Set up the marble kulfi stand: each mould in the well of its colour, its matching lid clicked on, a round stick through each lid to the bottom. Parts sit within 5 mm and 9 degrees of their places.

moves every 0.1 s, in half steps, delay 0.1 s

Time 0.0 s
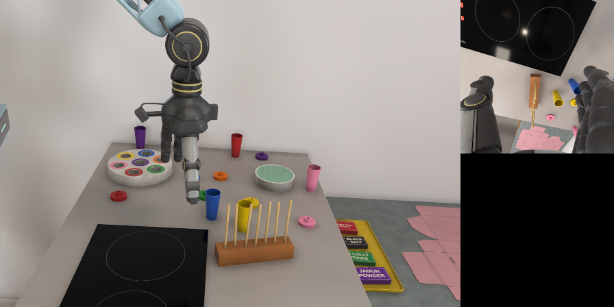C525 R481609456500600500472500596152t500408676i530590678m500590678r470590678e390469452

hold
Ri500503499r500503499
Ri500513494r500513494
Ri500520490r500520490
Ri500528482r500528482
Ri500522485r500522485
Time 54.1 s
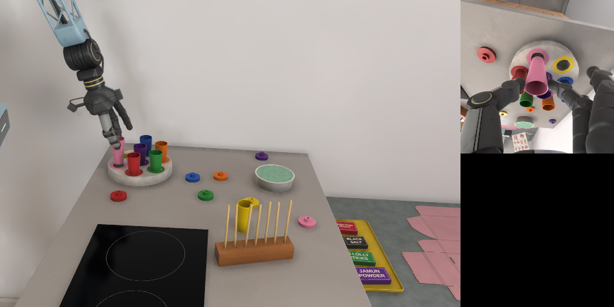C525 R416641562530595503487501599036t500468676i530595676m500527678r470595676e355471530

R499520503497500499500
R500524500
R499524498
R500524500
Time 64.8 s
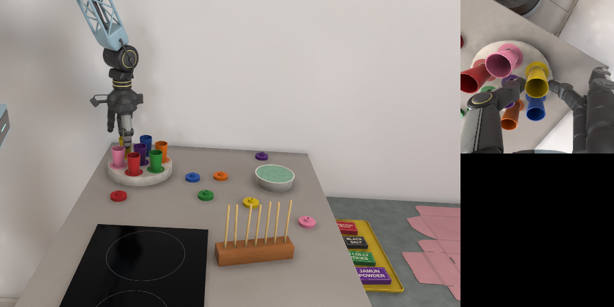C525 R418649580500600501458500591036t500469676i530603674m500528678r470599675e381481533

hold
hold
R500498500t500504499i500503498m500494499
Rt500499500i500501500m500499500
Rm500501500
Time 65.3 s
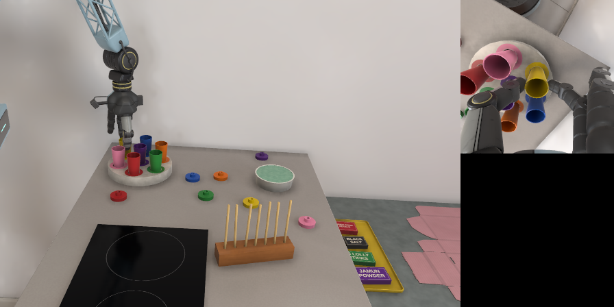C525 R418649580500600501458500591037t500468676i530602674m500529678r470599675e381481533

Rt500499500
Rt500499500m500501500
Rm500501500r500502499
R500496500t500495500i500503498m500505500r500505497
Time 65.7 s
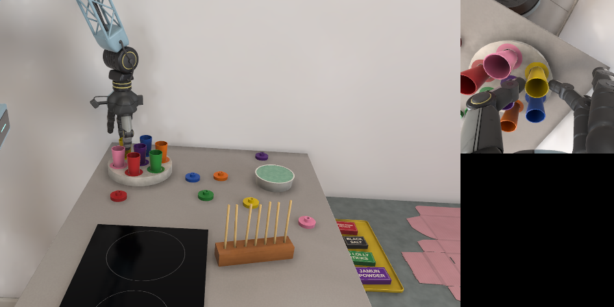C525 R418649580500600501458500591040t500467676i530603673m500530678r470599675e381481532

R500492500t500494500i500512492m500507500r500514491
R500482500i500516488m500505500r500514491
R501470497t500497500i500515488m500503500r500515490e482486489
R512458492i500510492r500513490e480480477
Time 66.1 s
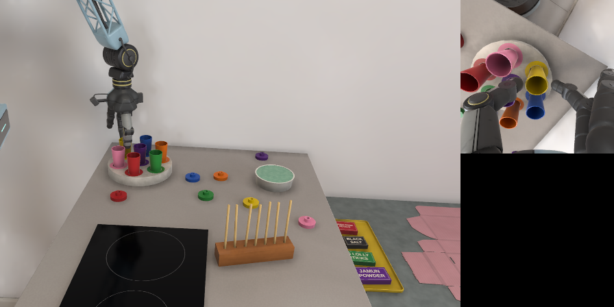C525 R418645580501600501458499591051t500461676i530615665m500536678r470614666e379479531

R529452484500502500500r500510492e491478465
R560460470501502497500i500508494
R583476458501504497500r500503497
R592492453502504499500i500503497
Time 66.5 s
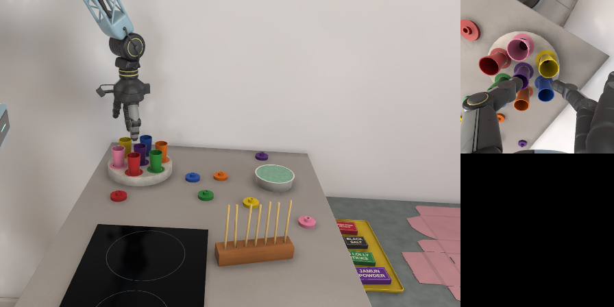C525 R430637574502600502460499592052t500461676i530622659m500537678r470624658e381476523

R596502452502502499500r500501499
R595508450501502497500r500504496
R594510453501504497500
R594510453503504497500r500504497
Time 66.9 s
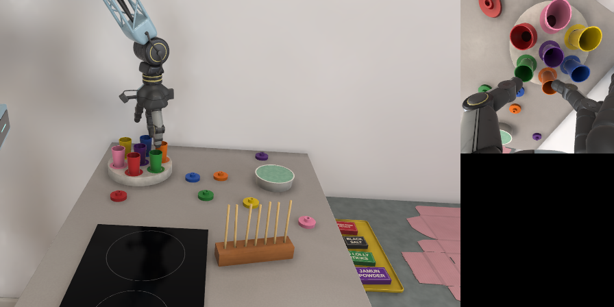C525 R451638564502600503462498592052t500461676i530624657m500537678r470622659e392479518

R596508452
R593510451501502497500r500502498
R594510453503504497500e549522482
R594510453
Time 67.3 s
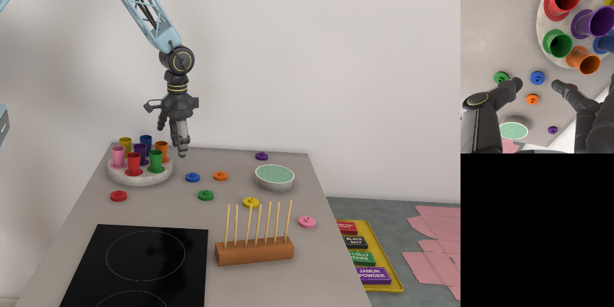C525 R472640554504600505464497593052t500461676i530624657m500537678r470625657e404484513

R594508453501504497500
R593510451501504497500
R594510453503502497500
R594510453503502497500
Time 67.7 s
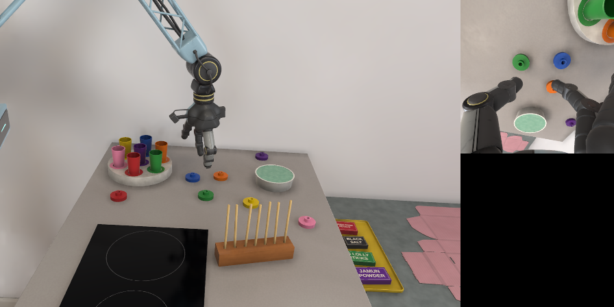C525 R493642543505600506466496594052t500461676i530624657m500537678r470625657e416490507

R594508453503504497500
R594508453
R594510453501502496500
R593510451503504495500e543542478
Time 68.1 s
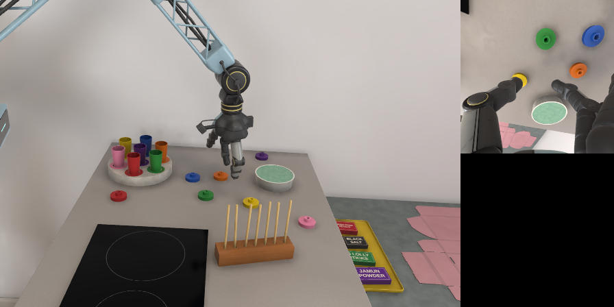C525 R514644533506600508468495594052t500461676i530624657m500537678r470625657e427499500

R594510453
R592510453503502497500
R594510453503504497500
R594508453
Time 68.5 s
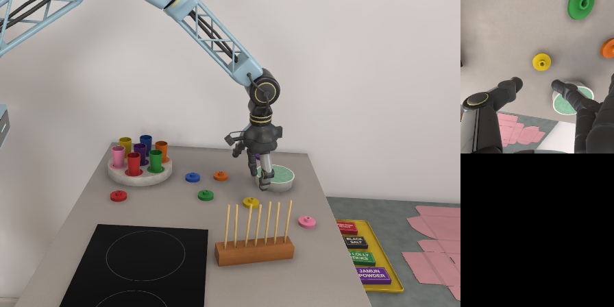C525 R534646522508599509470493595052t500461676i530624657m500537678r470625657e437510494

R594510453501502496500
R594514453503502495500
R591516456503504495500
R580522461
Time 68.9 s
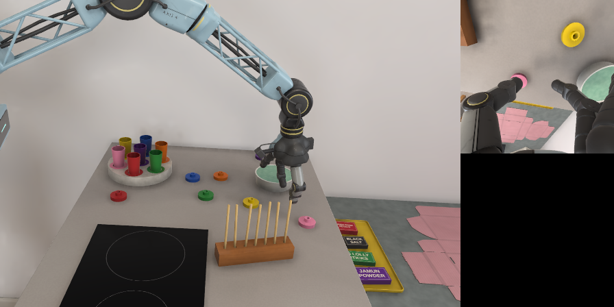C525 R555649512510599511472493596052t500461676i530624657m500537678r470625657e448526488

R565528468501502497500
R542530480
R520526489501502497500
R506514498
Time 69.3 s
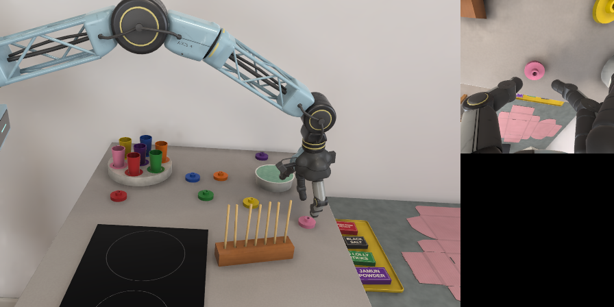C525 R565655506511599511473492596052t500461676i530624657m500537678r470625657e454539485

hold
hold
hold
R500510500t500502500m500498500
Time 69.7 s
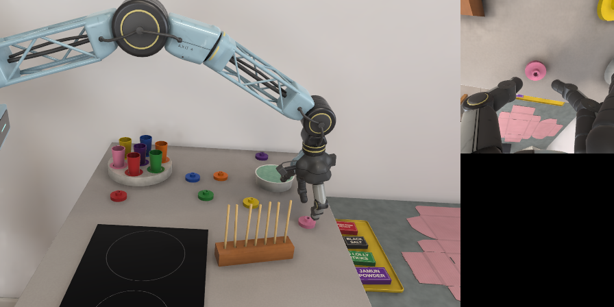C525 R565655506511599511473492596052t500461676i530624657m500537678r470625657e454539485

R500522500500498500500t500505500m500495500
R500526500
R500520500t500505500m500495500
R499516498t500505500m500495500
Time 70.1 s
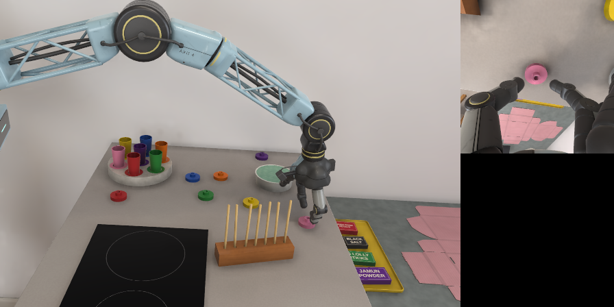C525 R565660507511599511472492596043t500465676i530624657m500532678r470625657e455542485

R499516498t500505500m500495500
R500516500t500505500m500495500
R500512500t500505500m500495500
R500508500t500505500m500495500
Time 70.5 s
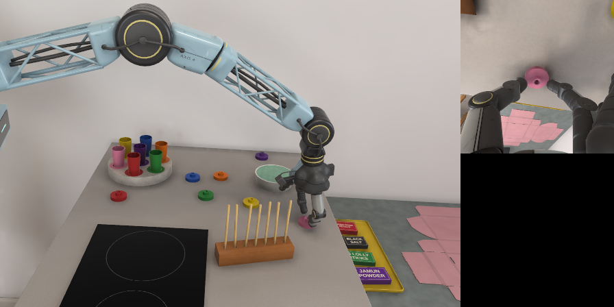C525 R565663506511599511472492596032t500471676i530624657m500526678r470625657e455544484

R500506500t500505500m500495500
R500504500t500505500m500495500
Rt500505500m500495500
Rt500505500m500495500
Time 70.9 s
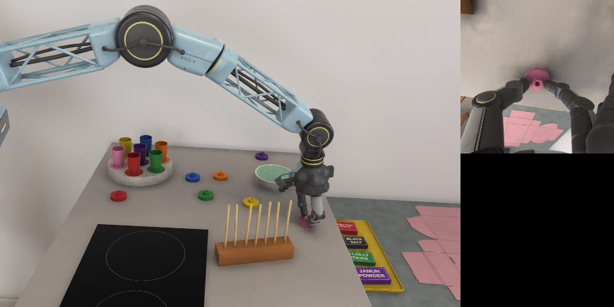C525 R566664506511599511472492596022t500476676i530624657m500521678r470625657e456544484

Rt500505500m500494500
Rt500505500m500494500
Rt500505500m500499500
Rt500503499m500496498r500499501
R500498500t500505497i500496503m500491496r500495504
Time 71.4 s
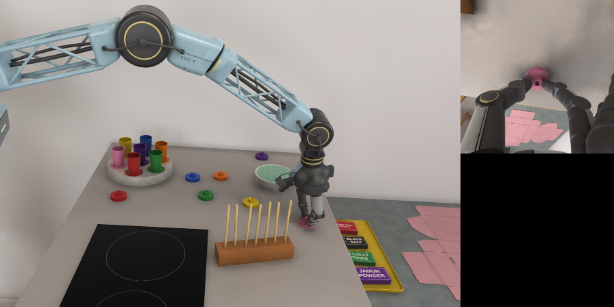C525 R566664506511599511472492596016t500479677i530624657m500519679r470625657e455544484

R496492501t500508497i500493506m500487495r500493506
R482480508t500507497i500492506r500493506e487466511
R464472514t500508497i500492506m500488496r500492506
R438468522i500492506r500492506
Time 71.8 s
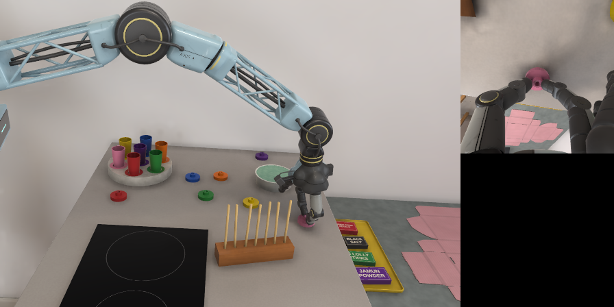C525 R563661507511599512472492596015t500479676i530617663m500517678r470618662e453537486

R419472528i500492505r500492506
R408472534i500492505r500492505
R402474536i500492505r500492505
R402476536498500501500i500492505r500492505
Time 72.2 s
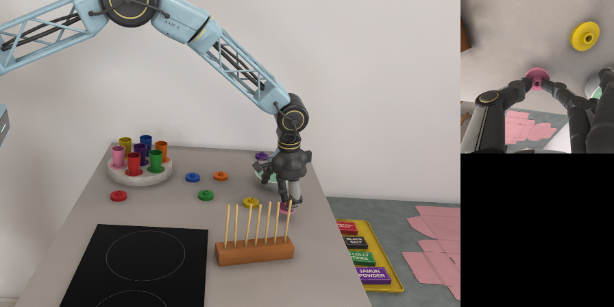C525 R545655514512599511472492596015t500479676i530608669m500517678r470608670e443518489

R404476535i500492505r500492505
R404478535i500491504
R404478535e447438525
R404478535i500495502r500499500e446442528
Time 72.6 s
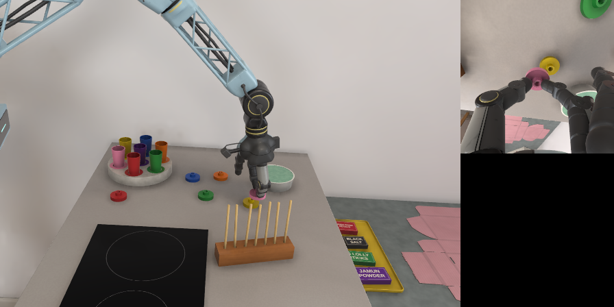C525 R524651522513599511472493596015t500479676i530598675m500517678r470600675e431502494

R403476538
R404478535
R404476533r500498501
R404476535
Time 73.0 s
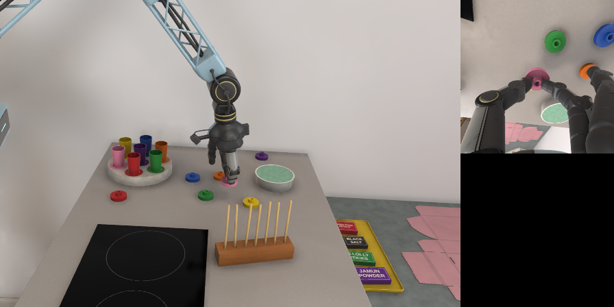C525 R502646530513599511472493596015t500479676i530595676m500517678r470599675e419490499

R405476537498500501500
R404478535
R404478535
R404478535
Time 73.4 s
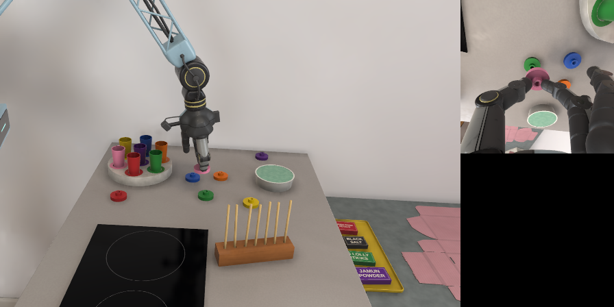C525 R481641538513599510472494596015t500479676i530595676m500517678r470597676e405481503

R405478537
R403478538499500503500e430468523
R404478535
R402478536
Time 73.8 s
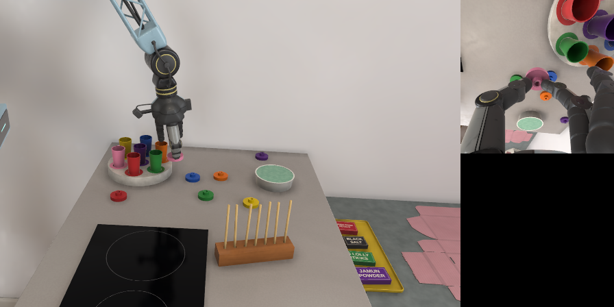C525 R460636546512599510472494596015t500479676i530595676m500517678r470597676e390473507

R404478535
R404478535498500501500
R404480535
R402486536
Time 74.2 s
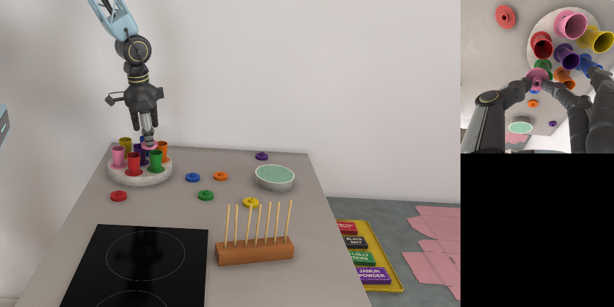C525 R438631554513599509473495596014t500479676i530595676m500517678r470597676e374467509

R406498535
R421520530
R440538524
R466540513
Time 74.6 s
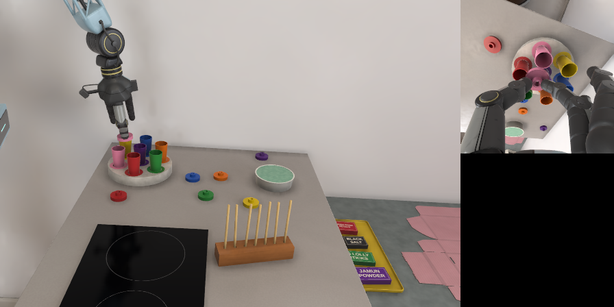C525 R419633561513599509473495596014t500479676i530595676m500517678r470597676e367467514

R489530506
R497516499
R500506500
R500500500
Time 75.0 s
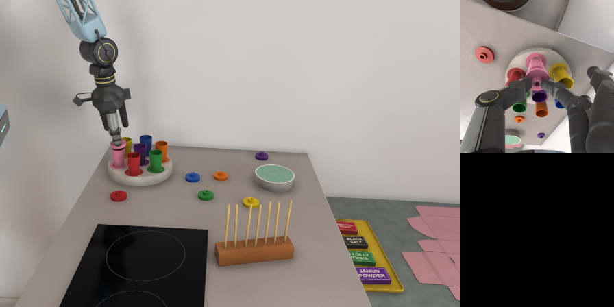C525 R417639562512599509473495596014t500479676i530595676m500517678r470597676e369469517

hold
hold
hold
R502504499496502508500
R504508501492500515500
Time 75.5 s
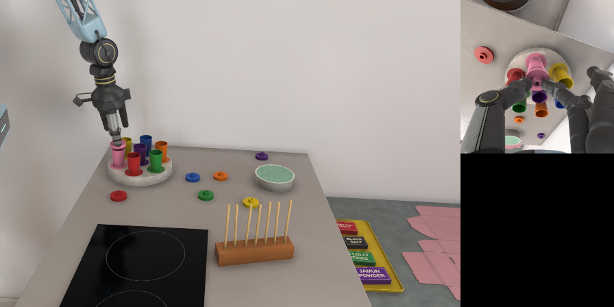C525 R416639562511599508473495596014t500479676i530595676m500517678r470597676e370469517

R506510500495500512500
R502506499
R497506499500500500500
R500512500
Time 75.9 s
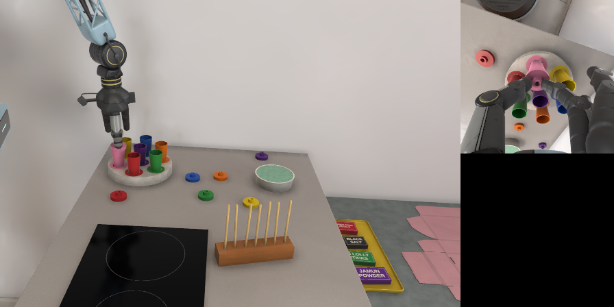C525 R417640562505600505473496596014t500479676i530595676m500517678r470597676e374471518

R503516501
R500516500
R499514498
R500522500
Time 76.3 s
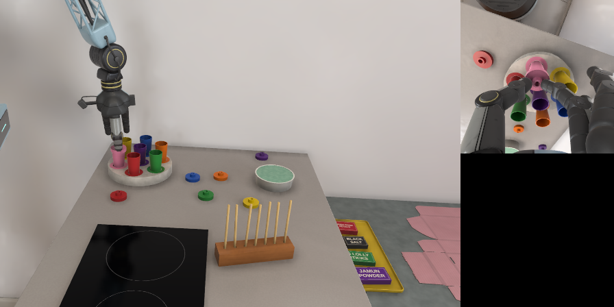C525 R417643562505600505473496596014t500478676i530595676m500516677r470597676e376472520

R502526499
R500530500
R500530500
hold
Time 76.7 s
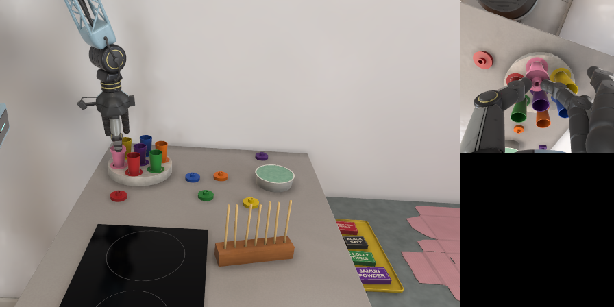C525 R417643562505600505473497596014t500478675i530595676m500516676r470597676e376473521

R500520500
R500512500
R500504500
R499500498
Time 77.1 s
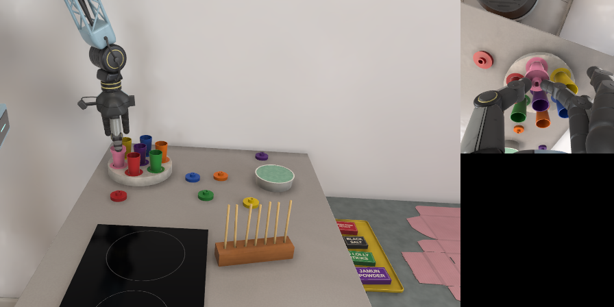C525 R417643562505600505473497596014t500478676i530595676m500516676r470597676e376472520

R499500498
hold
hold
R502498499t500505499m500495499
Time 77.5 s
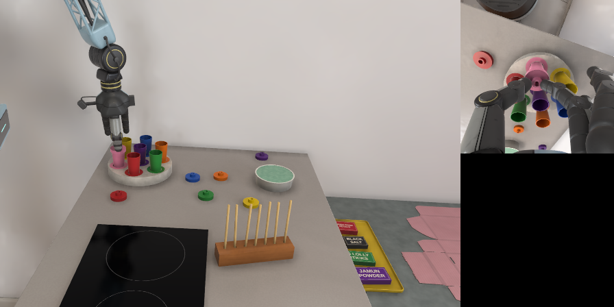C525 R417643562505600505473496596014t500478676i530595676m500515677r470597676e376472520

Rt500500499m500499500
R500498500t500499500m500501500
hold
Rt500499500m500501500
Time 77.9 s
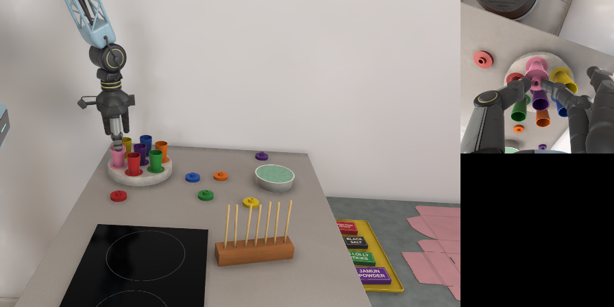C525 R417643562505600505473496596016t500477676i530595676m500517677r470597676e376472519

Rt500498500m500502500
R500498500t500495500i500502499m500505500r500502499
R500494500t500492500i500514493m500510500r500514492
R500488500i500520489m500511501r500517490e489494497
R504480499r500516490e485492492
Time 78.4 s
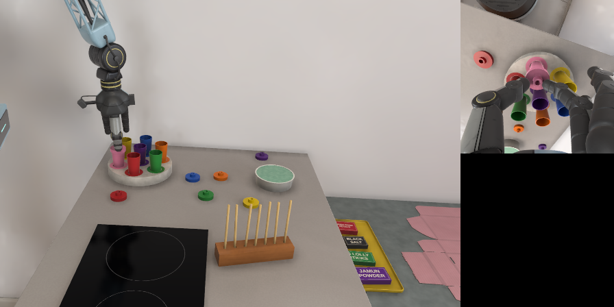C525 R417642562505600505473496596028t500472676i530602673m500523677r470604672e374471519

R517474501i500516489r500514490
R537472503501500502500i500512491m500502500r500511491
R566482504i500509493r500508493
R590494505501500502500r500504496
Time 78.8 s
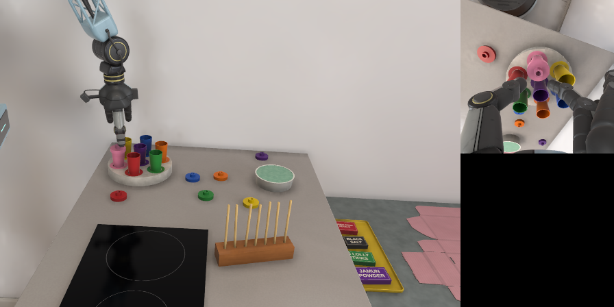C525 R423636563505600506473496596037t500469676i530622660m500529678r470621661e376470516

R599506506i500502498r500505496
R601512505501500502500r500503497
R599516506501500502500r500505496
R599516506501500502500i500503498r500502498e561538514
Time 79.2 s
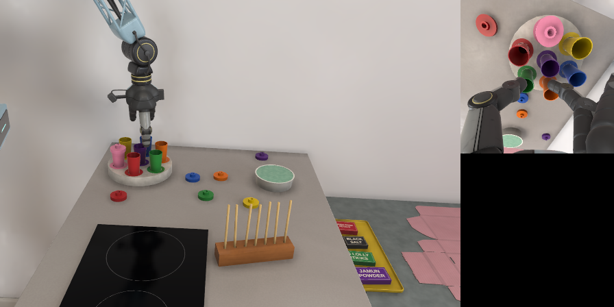C525 R444637564503600506473495596037t500469676i530623659m500529678r470623659e390477517

R599516506e559538513
R597516506503500501500i500502498e559540508
R599516506
R599516506500500500500
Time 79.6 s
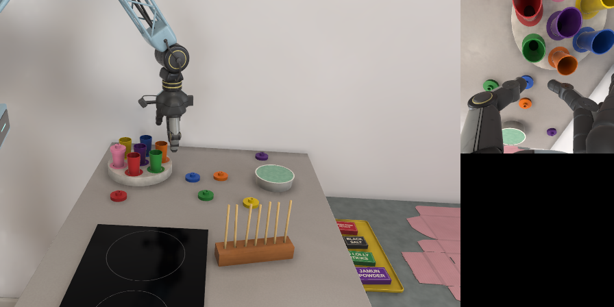C525 R466641565500600506473494596037t500469676i530625657m500529678r470624657e404487520

R597516506500500500500
R597520506503500501500
R594528505
R587538503501500502500
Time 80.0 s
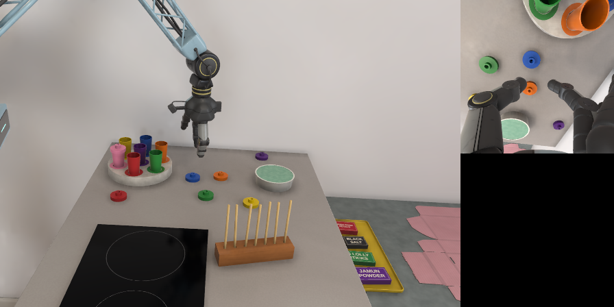C525 R488645567499600507473493596037t500469676i530625657m500529678r470624657e417499520

R566550504
R547556504
R525546500
R509532501
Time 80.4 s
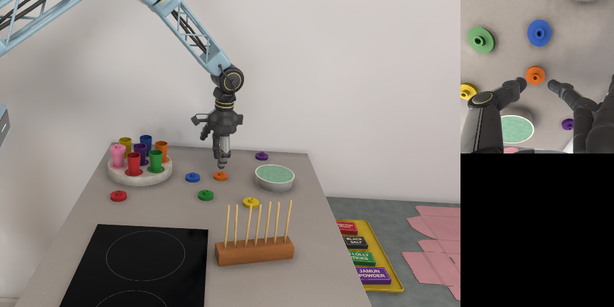C525 R501656567497600506473493596037t500469676i530625657m500529678r470624657e427511522

R500516500502500499500
R498504501
hold
hold
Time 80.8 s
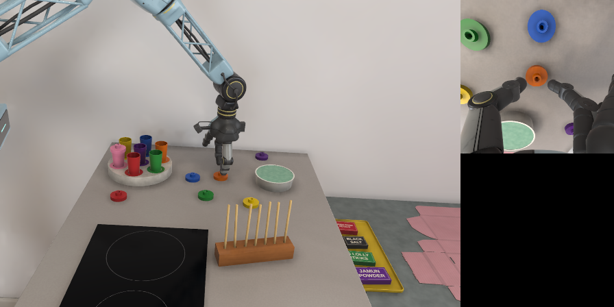C525 R502659567497600507473493596037t500469676i530625657m500529678r470624657e428512522

R500510500t500503500m500498500e499504509
R500520500t500506500m500495500
R499522503
R500518500t500506500m500495500
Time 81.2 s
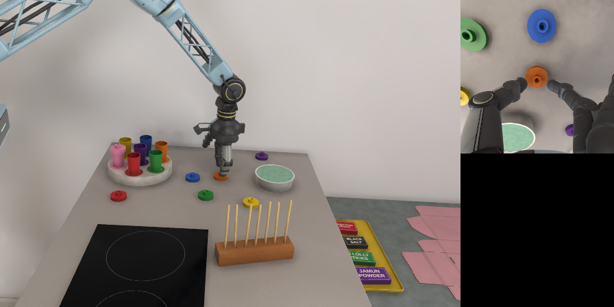C525 R502662568498600507473492596031t500472676i530625657m500527678r470624657e429514523

R500512500t500506500m500495500
R500508500t500506500m500495500
R500504500t500506500m500495500
R499502498t500506500m500495500
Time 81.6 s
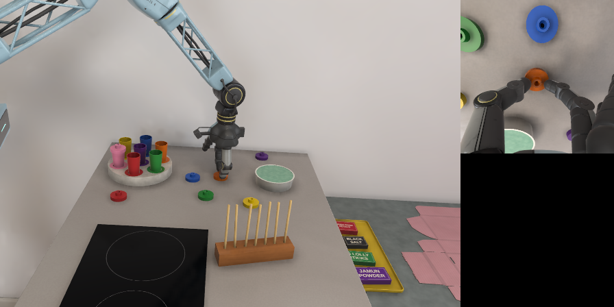C525 R502664568498600507473493596019t500478676i530625657m500521678r470624657e430516524

Rt500500499m500495500
Rt500502499m500497499
Rt500505498i500496504m500492497r500496504
Rt500509497i500493506m500489495r500493506
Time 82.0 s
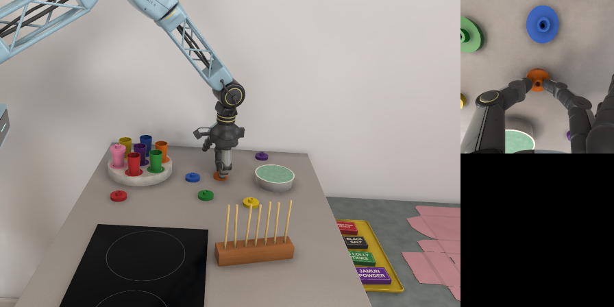C525 R502664568498600507473493596016t500479676i530624657m500519678r470624657e430515524

R500500500i500493506r500493506
R500496500t500509497i500492506m500489496r500492506
R498488501i500492506m500490497r500492506
R496472501i500492506r500492506
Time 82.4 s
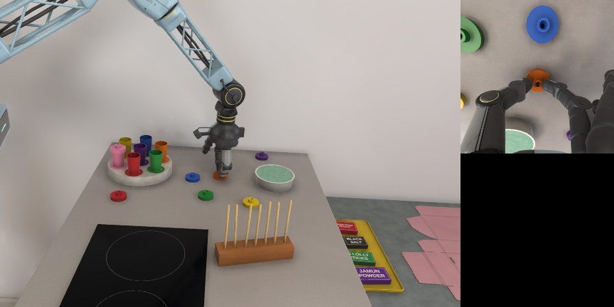C525 R501663568498600507473493596015t500480676i530615665m500518677r470615665e429515523

R492456502i500492505r500492505
R478440503i500492505r500492505
R460432507i500492505r500493504
R440436511i500492505r500492504
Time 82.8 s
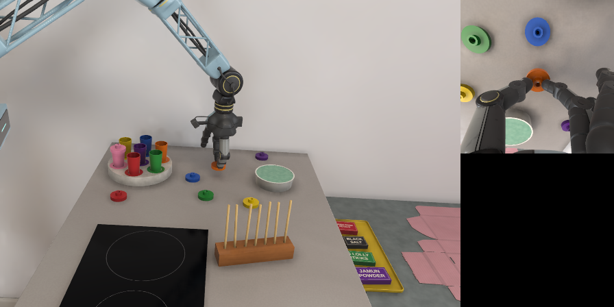C525 R497651569498600507473492596015t500480676i530605671m500518678r470605671e423505522

R428446513498500501500
R420458513r500494503
R414464515498500501500i500499500r500494503
R413470516498500501500e437456512
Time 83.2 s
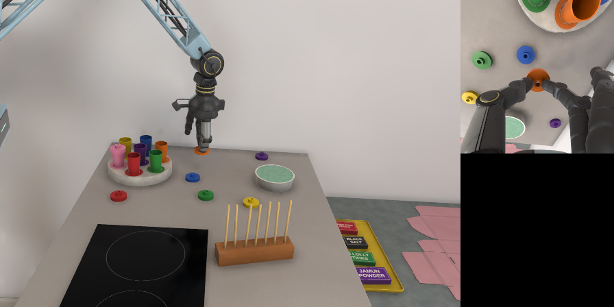C525 R479641572498600507473493596015t500480676i530600675m500518678r470598675e410493521

R413472516498500501500e439460512
R413476516i500497501
R414480515498500501500
R420490513
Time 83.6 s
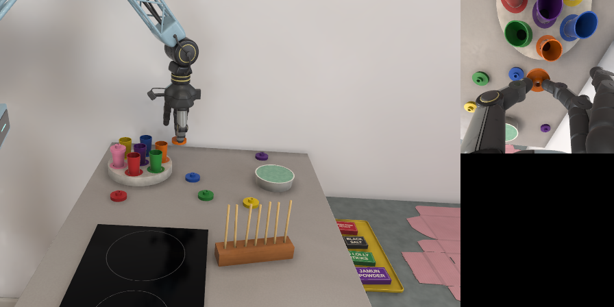C525 R460636575499600506473494596015t500480676i530598675m500518678r470595676e397484523

R431500514498500501500i500497501
R456510508
R480516502
R494512500499500503500
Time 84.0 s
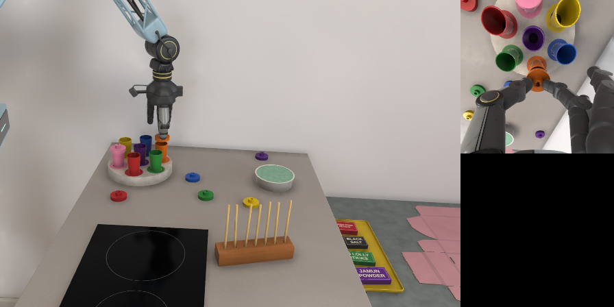C525 R450638577499600505473495596015t500480676i530595676m500518678r470595676e392482524

R498504501
hold
R500500500
R502502499
